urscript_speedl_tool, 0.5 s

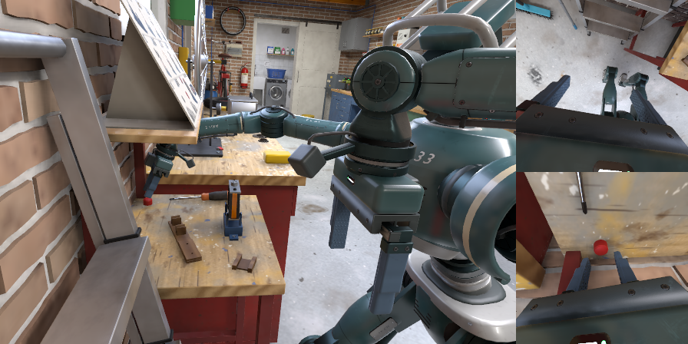R -318 399 946, -39 91 -16, 39 0 -92, 44. L 129 217 327, 0 100 0, -13 0 99, 110. Base. Camera 444, 2 32 95, 100 -6 0

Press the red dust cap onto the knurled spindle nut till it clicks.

speedl(in_tool([0.015, 0.000, 0.036, 0.00, 0.00, 0.00]), a=5) # right
rq_move(154) # right
speedl(in_tool([0.000, 0.000, 0.000, 0.00, 0.00, 0.00]), a=5) # left
rq_move(0) # left
set_base([0.000, 0.000, 0.000])
